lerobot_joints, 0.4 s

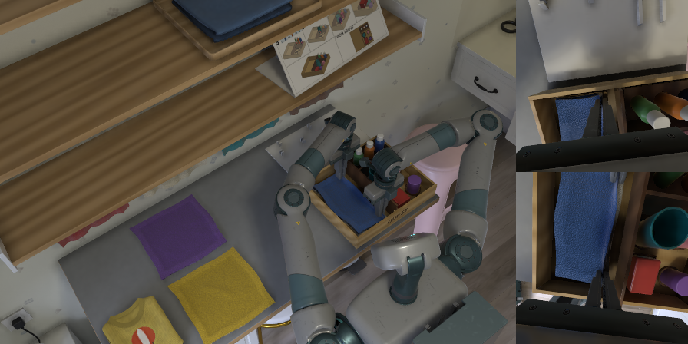R joints 112 57 -92 141 -70 91 -97, 385 -255 41, 0 0 -100, 0 -100 0, 5. L joints 103 -21 -91 50 -77 92 -108, 591 -256 41, 0 -1 -100, 0 -100 1, 6. Torso joints 549. Base. Camera -320 573 1588, 55 -30 -78, -57 -82 -8
{"right_j1.pos": 112.1, "right_j2.pos": 57.2, "right_j3.pos": -92.5, "right_j4.pos": 140.6, "right_j5.pos": -70.2, "right_j6.pos": 91.2, "right_j7.pos": -96.6, "right_grip.pos": 4, "left_j1.pos": 103.2, "left_j2.pos": -20.8, "left_j3.pos": -91.5, "left_j4.pos": 50.4, "left_j5.pos": -76.7, "left_j6.pos": 92.4, "left_j7.pos": -108.4, "left_grip.pos": 5, "t1.pos": 548.5, "forward.pos": 0.0, "left.pos": 0.0, "turn_left.pos": 0.0}

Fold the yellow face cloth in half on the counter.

{"right_j1.pos": 113.5, "right_j2.pos": 56.5, "right_j3.pos": -91.3, "right_j4.pos": 139.6, "right_j5.pos": -67.9, "right_j6.pos": 92.1, "right_j7.pos": -96.6, "right_grip.pos": 17, "left_j1.pos": 104.4, "left_j2.pos": -20.7, "left_j3.pos": -90.7, "left_j4.pos": 49.8, "left_j5.pos": -76.0, "left_j6.pos": 93.6, "left_j7.pos": -109.1, "left_grip.pos": 18, "t1.pos": 548.6, "forward.pos": 0.1, "left.pos": 0.1, "turn_left.pos": 0.0}
